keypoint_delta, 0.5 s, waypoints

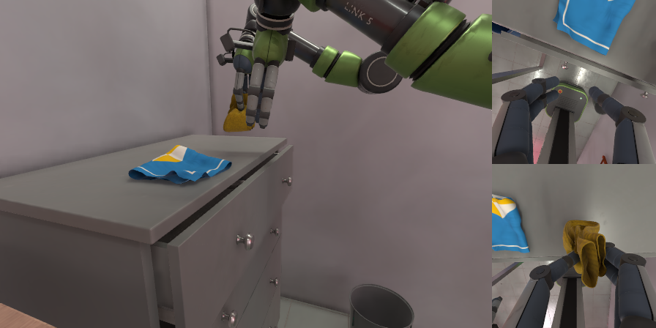R -15 12 705, -14 99 2, 32 2 95, 6, tips 0 4 143, 12 28 146, -12 27 146. L 23 26 471, -17 98 4, 10 -3 99, 45, tips 0 31 146, 12 -30 147, -12 -31 147. Base. Camera 328, 0 24 97, 100 2 0

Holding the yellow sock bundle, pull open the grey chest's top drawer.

R499500500502501506498501495t500502499i500498500m500497499 L498501500500499505500500496t500500500i500500500m500500500 B465489514
